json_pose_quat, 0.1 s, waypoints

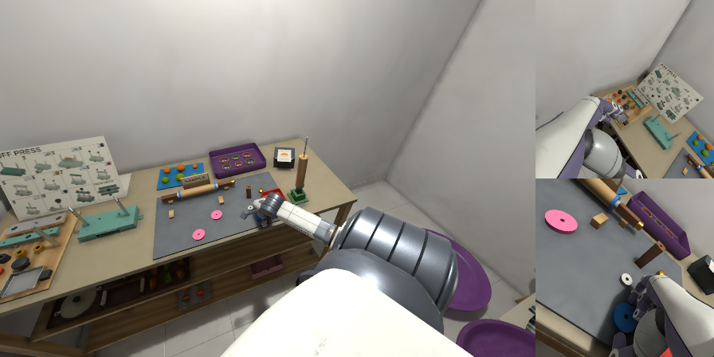R 476 -433 5, -1 1 -100, 89 -45 -1, 30, tips 16 16 107, 16 78 107, 6 44 74, -10 40 66, -22 39 60. L 540 297 466, 39 -71 -58, -79 -58 18, 96, tips 15 12 123, 21 -106 124, 4 -106 125, -13 -107 122, -28 -104 102. Base. Head -49 42. Camera 105 -63 724, 49 -56 -67, -75 -66 0
{"right": {"position": [0.476, -0.433, 0.005], "rotation": [0.004, -0.851, -0.525, 0.001], "gripper": 0.030, "thumb": [0.016, 0.016, 0.107], "index": [0.016, 0.078, 0.107], "middle": [0.006, 0.044, 0.074], "ring": [-0.010, 0.040, 0.066], "little": [-0.022, 0.039, 0.060]}, "left": {"position": [0.540, 0.297, 0.466], "rotation": [0.275, 0.811, -0.363, 0.366], "gripper": 0.096, "thumb": [0.015, 0.012, 0.123], "index": [0.021, -0.106, 0.124], "middle": [0.004, -0.106, 0.125], "ring": [-0.013, -0.107, 0.122], "little": [-0.028, -0.104, 0.102]}, "base": [0.000, 0.000, 0.000], "head": [-0.851, 0.740]}

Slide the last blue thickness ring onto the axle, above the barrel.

{"right": {"rotation": [-0.001, -0.851, -0.525, 0.000], "gripper": 0.021, "thumb": [0.017, 0.022, 0.106], "index": [0.017, 0.071, 0.108], "ring": [-0.010, 0.040, 0.067], "little": [-0.021, 0.039, 0.060]}, "head": [-0.843, 0.738]}
